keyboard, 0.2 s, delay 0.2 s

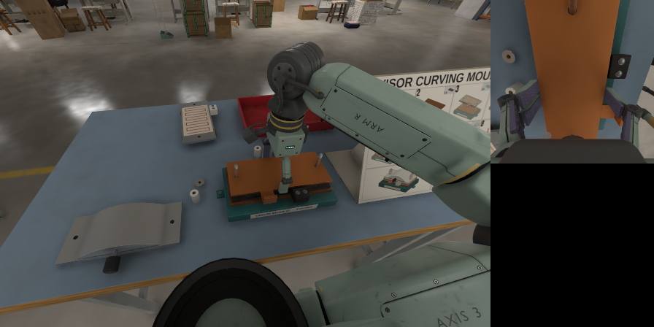R 78 366 304, 0 100 0, 16 0 -99, 104. Base. Head -10 48. Camera 1284, 0 74 67, 100 0 0

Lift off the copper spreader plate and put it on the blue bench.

> a3 r25 x12
